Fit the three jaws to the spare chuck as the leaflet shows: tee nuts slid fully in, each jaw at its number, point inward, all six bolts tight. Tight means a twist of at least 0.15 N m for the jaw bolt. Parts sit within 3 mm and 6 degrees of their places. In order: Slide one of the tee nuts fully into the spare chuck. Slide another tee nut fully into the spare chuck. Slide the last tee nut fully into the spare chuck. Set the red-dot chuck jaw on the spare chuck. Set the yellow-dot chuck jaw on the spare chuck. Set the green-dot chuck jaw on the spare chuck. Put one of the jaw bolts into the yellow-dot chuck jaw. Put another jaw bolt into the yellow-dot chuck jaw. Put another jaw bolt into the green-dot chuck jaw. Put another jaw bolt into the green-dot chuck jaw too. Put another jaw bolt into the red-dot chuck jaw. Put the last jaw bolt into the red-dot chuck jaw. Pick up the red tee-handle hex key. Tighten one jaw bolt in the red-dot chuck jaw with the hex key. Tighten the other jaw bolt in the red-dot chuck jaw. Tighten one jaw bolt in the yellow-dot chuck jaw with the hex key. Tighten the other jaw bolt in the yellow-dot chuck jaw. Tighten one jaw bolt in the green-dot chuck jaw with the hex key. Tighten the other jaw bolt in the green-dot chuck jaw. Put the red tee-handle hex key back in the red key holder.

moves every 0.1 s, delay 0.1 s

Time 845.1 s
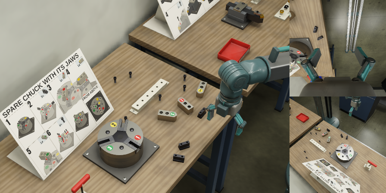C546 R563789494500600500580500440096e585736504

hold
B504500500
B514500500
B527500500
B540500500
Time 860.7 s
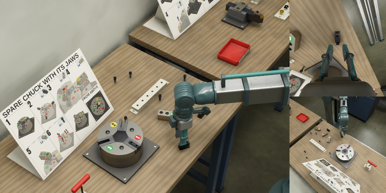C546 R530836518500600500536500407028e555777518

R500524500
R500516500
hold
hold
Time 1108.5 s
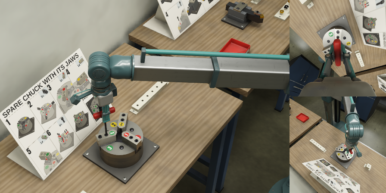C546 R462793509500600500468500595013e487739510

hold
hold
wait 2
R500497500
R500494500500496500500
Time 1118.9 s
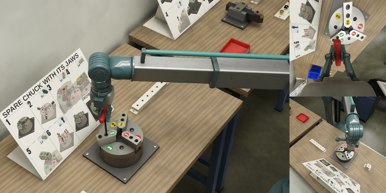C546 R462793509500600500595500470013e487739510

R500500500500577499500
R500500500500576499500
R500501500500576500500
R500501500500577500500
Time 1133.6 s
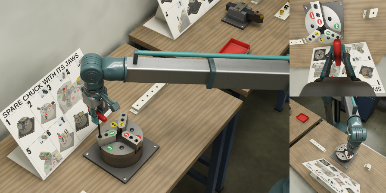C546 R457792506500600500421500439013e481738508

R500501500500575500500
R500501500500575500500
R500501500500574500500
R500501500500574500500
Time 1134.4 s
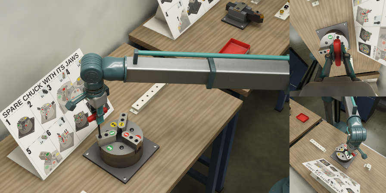C546 R457793506500600500452500588013e481738508

R500501500500528500500
hold
hold
hold
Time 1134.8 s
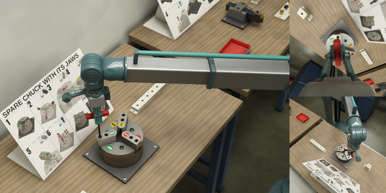C546 R457793506500600500474500597013e481738508

hold
R500497500
R500493500500495500500
R500492500500475500500
R500493500500451500500
R500498500500434500500
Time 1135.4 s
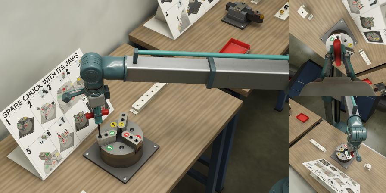C546 R457791506500600500460500592013e481737508

R500501500500427500500
R500501500500425500500
R500500500500424500500
R500500500500423500500
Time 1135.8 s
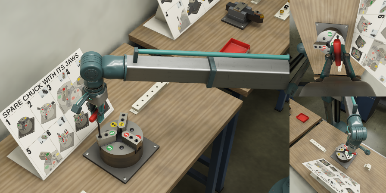C546 R457791506500600500405500531013e481737508

R500500500500423500500
R500500500500423500500
R500500500500424500500
R500500500500424500500
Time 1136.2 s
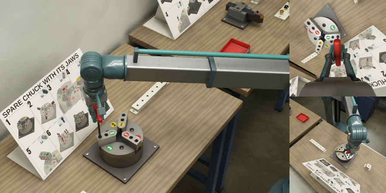C546 R457791506500600500417500445013e481737508

R500500500500423500500
R500500500500423500500
R500500500500423500500
R500500500500423500500
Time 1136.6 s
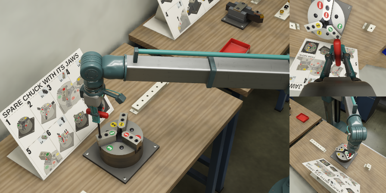C546 R457791506500600500491500400013e481737508

R500500500500423500500
R500500500500424500500
R500501500500424500500
R500501500500423500500
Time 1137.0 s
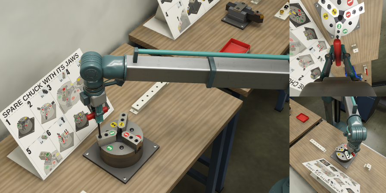C546 R457791506500600500572500431013e481737508

R500500500500423500500
R500500500500423500500
R500500500500423500500
R500500500500423500500
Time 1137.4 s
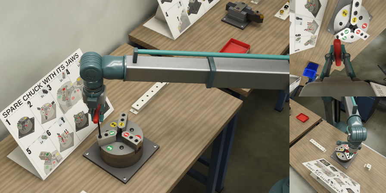C546 R457791506500600500599500513013e481737508

R500500500500428500500
R500501500500449500500
R500503500500472501500
R500504500
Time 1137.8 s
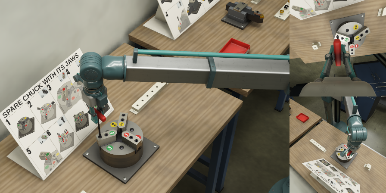C546 R456791506500600500564499577013e481738508

R500503500500501500500
R500503500500522500500
R500502500500545500500
R500501500500561500500
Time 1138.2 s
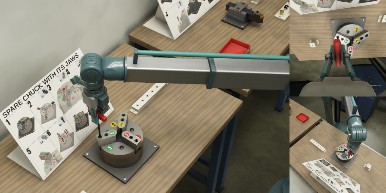C546 R456793506500600500570500571013e481738508

R500500500500568500500
R500500500500570500500
R500500500500571500500
R500500500500571500500
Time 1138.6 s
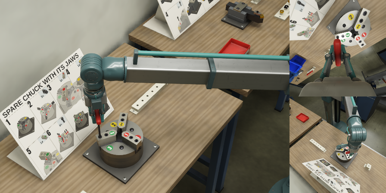C546 R457793506500600500600500501013e481739508

R500500500500570500500
R500500500500570500500
R500500500500571500500
R500500500500571500500
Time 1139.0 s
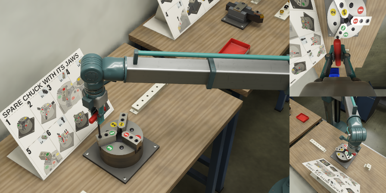C546 R457793506500600500569500427013e481739508

R500500500500571500500
R500501500500571500500
R500501500500571500500
R500501500500571500500
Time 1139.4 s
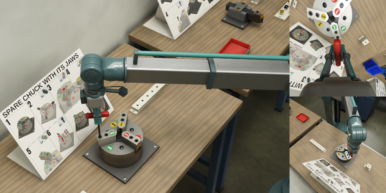C546 R457793506500600500492500400013e481739508

R500501500500571500500
R500501500500570500500
R500501500500570500500
R500501500500571500500
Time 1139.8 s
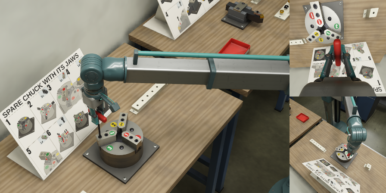C546 R457793506500600500421500438013e481739508

R500501500500571500500
R500501500500571500500
R500501500500571500500
R500501500500571500500
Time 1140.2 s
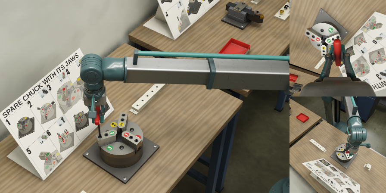C546 R457793506500600500401500516013e481739508

R500501500500571500500
R500501500500571500500
R500501500500567500500
R500501500500548500500
